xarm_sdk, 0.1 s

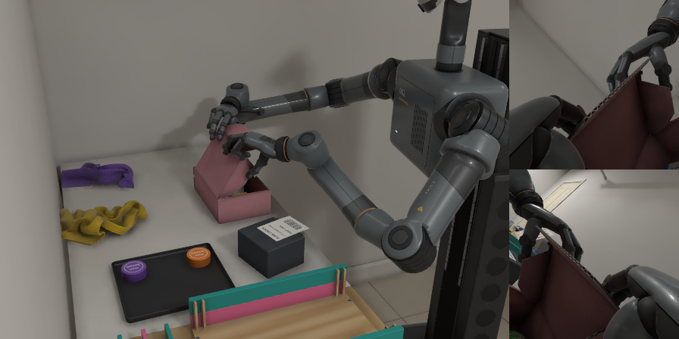R 588 -265 155, 35 57 -75, 26 70 66, 70, tips 17 4 124, 28 91 125, 6 90 125, -13 40 67. L 551 -106 155, 56 -34 -75, -57 50 -65, 70, tips 17 -4 124, 28 -90 125, 6 -90 125, -13 -40 66. Base. Camera 723 1223 736, -14 -90 -41, -99 16 0
right.set_servo_cartesian([588.4, -265.4, 154.9, 138.5, 5.4, 154.7])
right.set_gripper_position(619)
right.move_thumb(16.7, 4.0, 124.0)
right.move_index(27.6, 91.0, 124.9)
right.move_middle(5.6, 89.9, 124.9)
right.move_ring(-13.1, 40.1, 66.6)
left.set_servo_cartesian([551.3, -105.6, 155.3, -139.2, 5.2, -126.7])
left.set_gripper_position(617)
left.move_thumb(16.9, -3.7, 123.9)
left.move_index(27.5, -90.2, 124.9)
left.move_middle(5.6, -89.6, 124.8)
left.move_ring(-13.1, -40.2, 66.3)
base.move(0.0, 0.0, 0.0)

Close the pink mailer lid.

right.set_servo_cartesian([579.7, -270.1, 138.7, 135.3, 10.2, 155.0])
right.set_gripper_position(597)
right.move_thumb(16.8, 5.7, 124.2)
right.move_index(27.6, 89.4, 125.1)
right.move_middle(5.6, 89.0, 124.9)
right.move_ring(-13.1, 40.1, 66.5)
left.set_servo_cartesian([541.2, -106.3, 139.2, -136.0, 10.6, -127.2])
left.set_gripper_position(599)
left.move_thumb(17.0, -5.4, 123.8)
left.move_index(27.1, -89.4, 124.9)
left.move_middle(5.6, -89.8, 124.8)
left.move_ring(-13.1, -40.3, 66.7)
